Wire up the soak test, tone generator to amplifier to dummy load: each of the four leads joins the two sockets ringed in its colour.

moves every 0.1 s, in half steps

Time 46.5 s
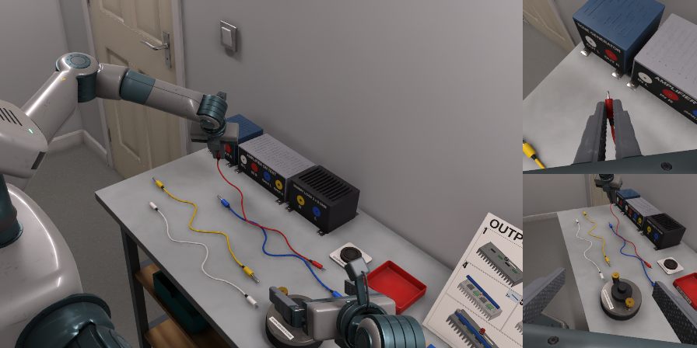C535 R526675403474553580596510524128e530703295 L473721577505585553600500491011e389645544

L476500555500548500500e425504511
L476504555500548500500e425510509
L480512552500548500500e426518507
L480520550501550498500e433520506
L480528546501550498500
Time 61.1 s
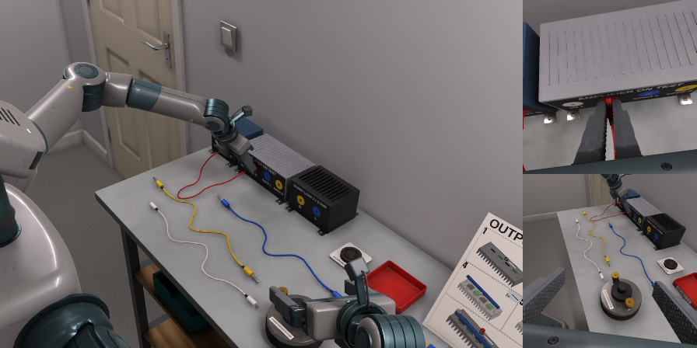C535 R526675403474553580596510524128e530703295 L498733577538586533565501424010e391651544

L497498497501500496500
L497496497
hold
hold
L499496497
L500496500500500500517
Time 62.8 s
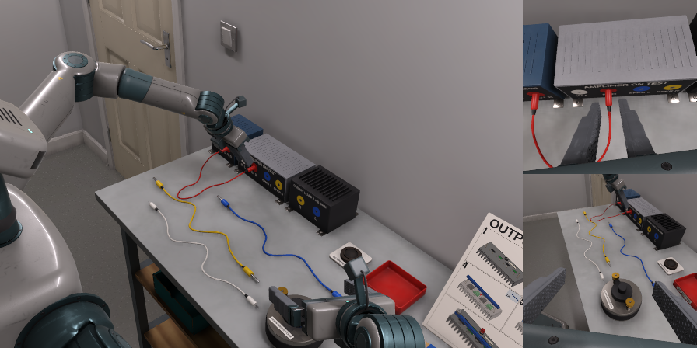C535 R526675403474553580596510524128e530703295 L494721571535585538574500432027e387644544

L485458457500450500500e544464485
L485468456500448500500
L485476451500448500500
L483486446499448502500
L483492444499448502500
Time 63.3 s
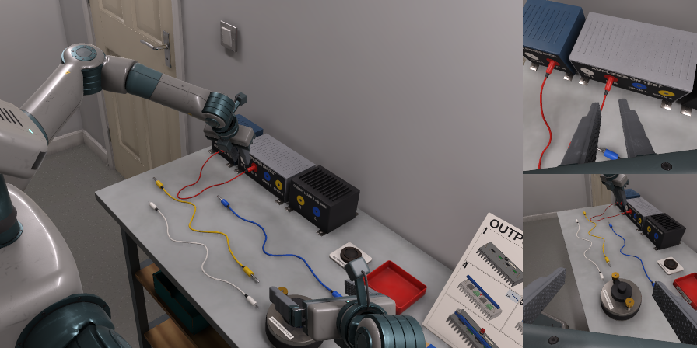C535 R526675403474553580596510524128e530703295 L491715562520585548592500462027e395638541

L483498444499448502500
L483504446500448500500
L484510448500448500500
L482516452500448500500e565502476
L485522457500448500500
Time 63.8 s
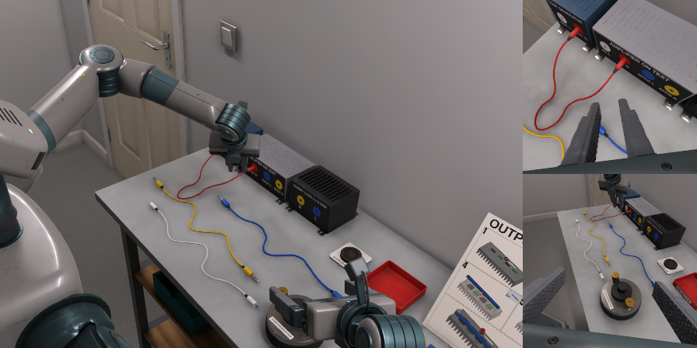C535 R526675403474553580596510524128e530703295 L489716551502586551600500497027e407637537

L486528460500448500500
L488538465500448500500
L489544468500448500500
L491548473500448500500
L491550475500450500500
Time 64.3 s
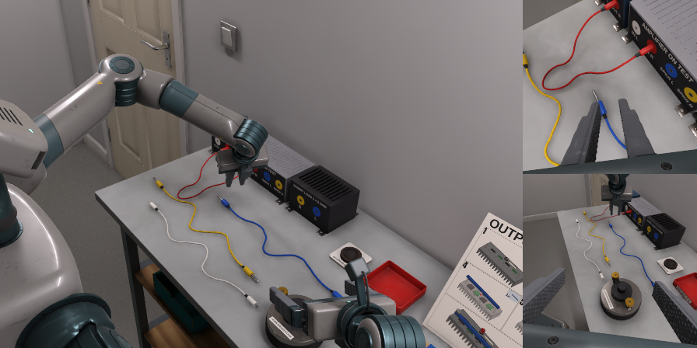C535 R526675403474553580596510524128e530703295 L487724544483586549594500533027e419642533

L490548477500454500500
L491544479500458500500
L491532484500466500500
L494524489500476500500
L496512494
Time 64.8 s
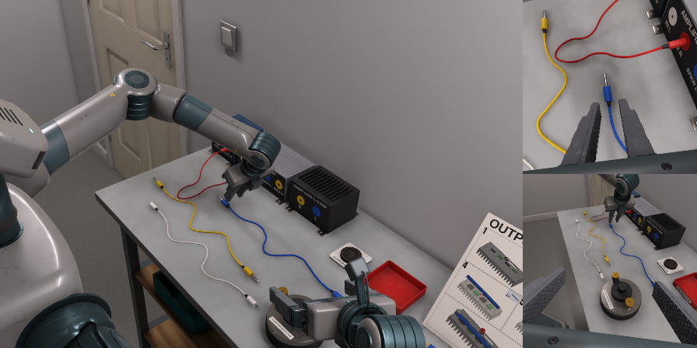C535 R526675403474553580596510524128e530703295 L486732540470586542582500557027e426649530

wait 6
L496498500
hold
hold
L497498501
hold
hold
L493504506
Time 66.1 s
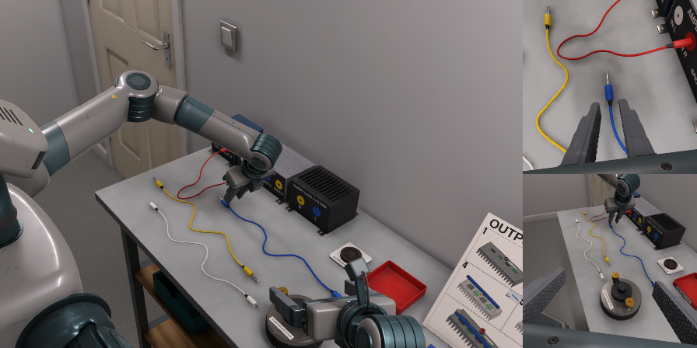C535 R526675403474553580596510524128e530703295 L486733540469586541581500559027e427649530

L489512511
L480526522498502499500
L472536532
L471544536
L475546531501502498500
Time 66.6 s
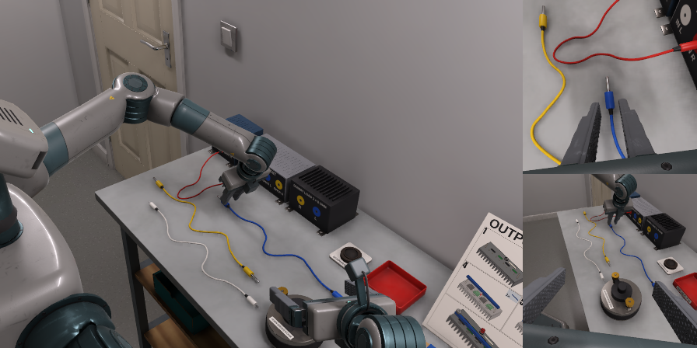C535 R526675403474553580596510524128e530703295 L482738545470586541581501559027e423652532

L483540521
L489530513
L493518506
hold
hold
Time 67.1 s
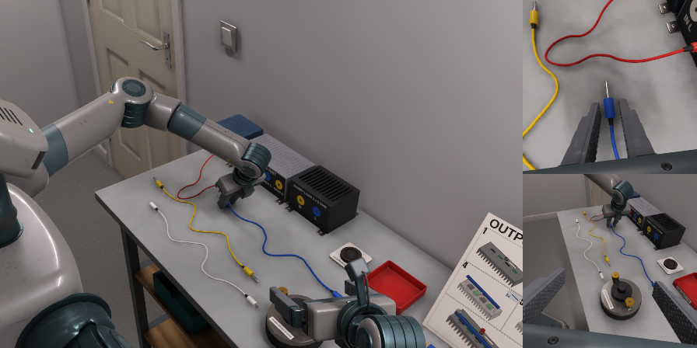C535 R526675403474553580596510524128e530703295 L480744547470586542581500558027e422656533

hold
L497498501500500500473
hold
hold
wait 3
L498488499500502500500
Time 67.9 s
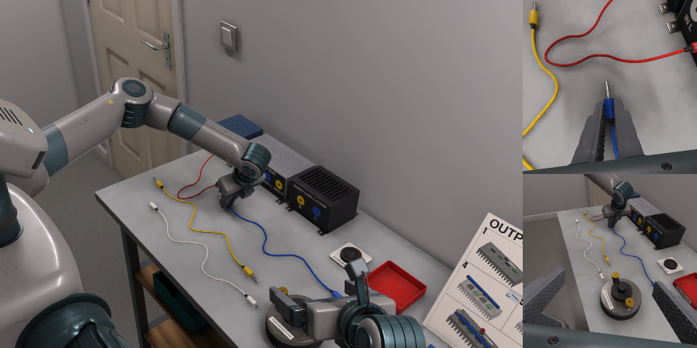C535 R526675403474553580596510524128e530703295 L480745548470586542581500558014e422656533

L498476499500504500500e501480498
L504468501500512500500
L507466505500524500500
L514470508500536500500
L517478511500544500500
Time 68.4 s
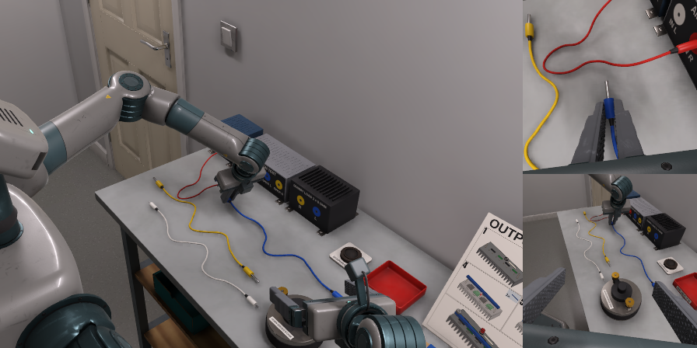C535 R526675403474553580596510524128e530703295 L482740548475586545587500549014e420651533

L519482512500546500500
L519484512498548499500
L520486510498550499500
L522484511498550499500
L521484513501550498500
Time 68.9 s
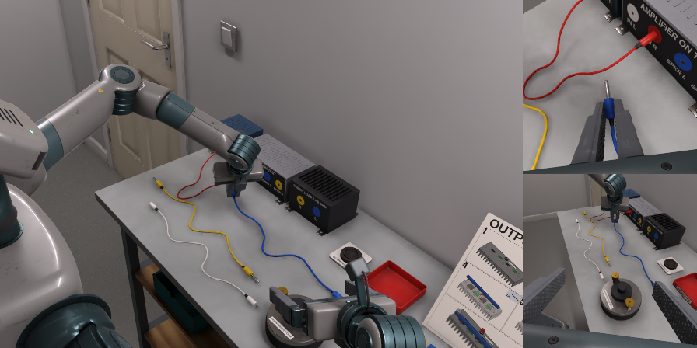C535 R526675403474553580596510524128e530703295 L486737550491586550598500517014e415648536

L521484513501550498500
L519486512501550498500
L520486510500550500500e468484511
L520484510500550500500e468486511
L522484511500550500500
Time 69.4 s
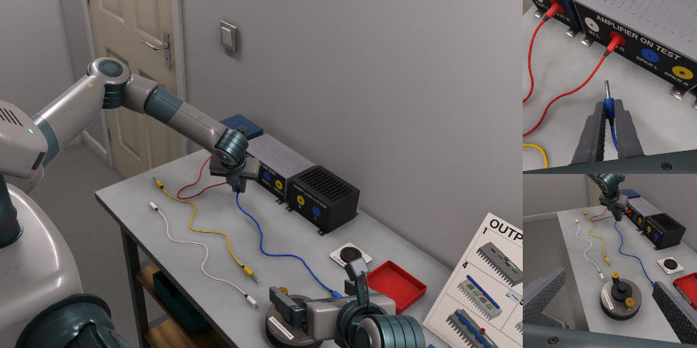C535 R526675403474553580596510524128e530703295 L491734553509586550598500483014e408645538

L521484513498550499500
L519488512498548499500
L519490512499550497500
L518494514501550498500
L520498514501550498500
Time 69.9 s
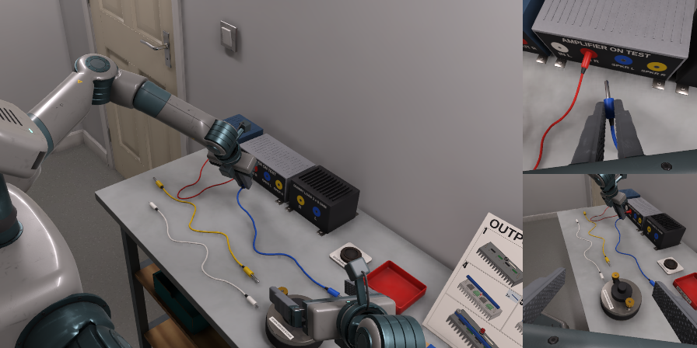C535 R526675403474553580596510524128e530703295 L495732555525586544587500450014e399645541

L518502515500548500500e471502508
L518506515500546500500
L516506515500540500500
L516506515501530498500
L516502515501520498500
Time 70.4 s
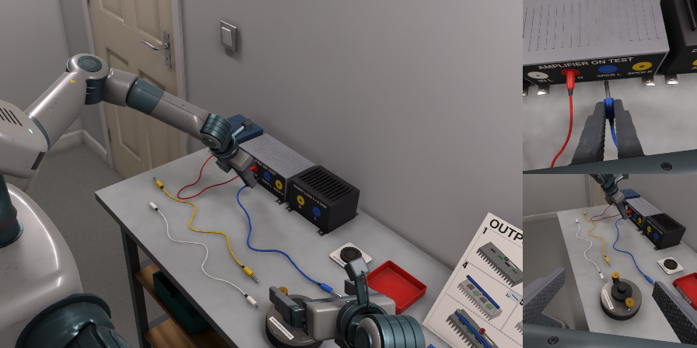C535 R526675403474553580596510524128e530703295 L499733558537586535568500427014e394646543

L511500511
hold
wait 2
L498498499
hold
L502500501
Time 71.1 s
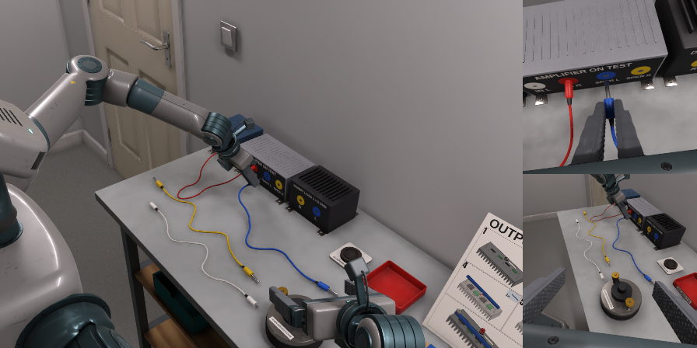C535 R526675403474553580596510524128e530703295 L501733560539586533565500424014e394646543

L505500504
L510500508
L513498511
L518498515
L524496520
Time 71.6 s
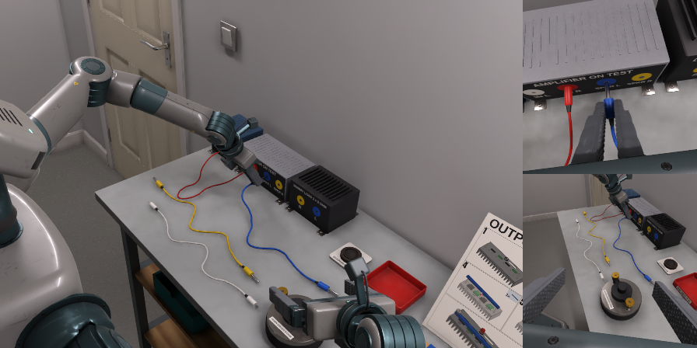C535 R526675403474553580596510524128e530703295 L504734562539586533565500424014e396647542

L530496527
L534496528
L533496530
L532494528
L530496527
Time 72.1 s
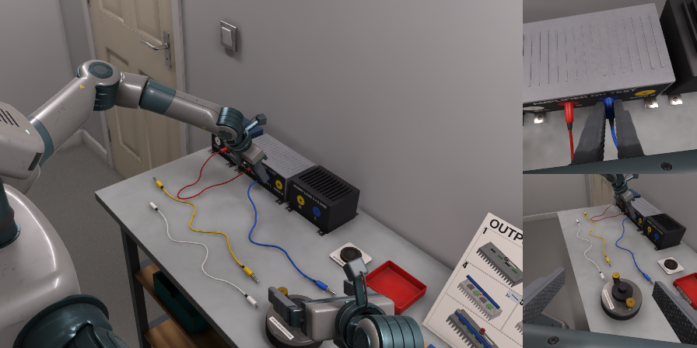C535 R526675403474553580596510524128e530703295 L508734566537587532565500424014e402648541

L521496519
L514496514e508496497
L507496509
L500498504
L496498499
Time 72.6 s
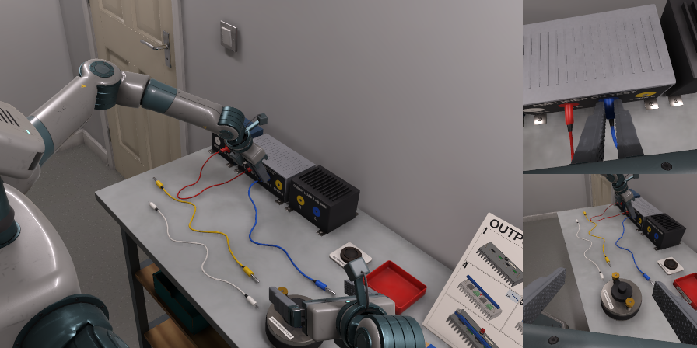C535 R526675403474553580596510524128e530703295 L508734566537587532565500424014e403648540

L493498495
hold
hold
hold
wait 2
L499498497
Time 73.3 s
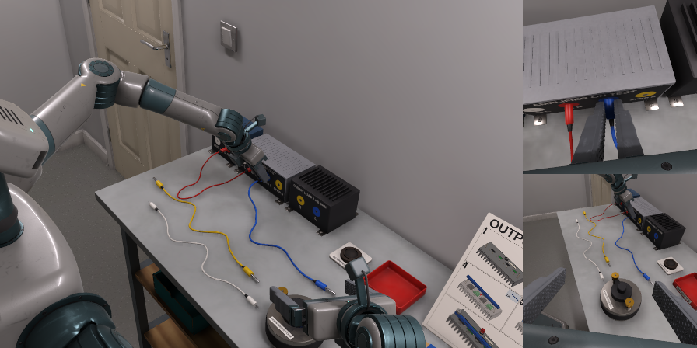C535 R526675403474553580596510524128e530703295 L508734566539586533565500424014e401647541

L500498500500500500514
hold
hold
hold
L498498499
L493488497
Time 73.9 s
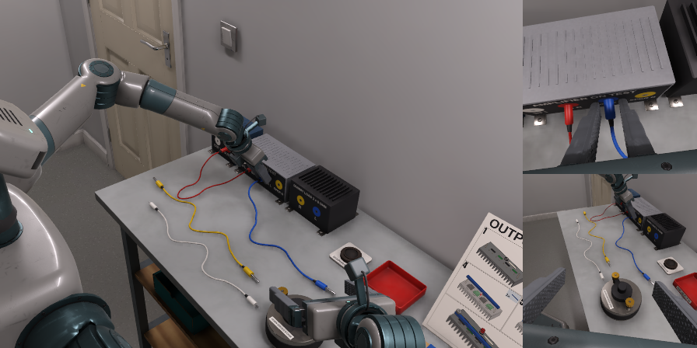C535 R526675403474553580596510524128e530703295 L508734566538586533565500424028e402647541

L487476490500502500500
L482454476500504500500
L480434458500510500500
L493426435501522498500
L510430414500536500500
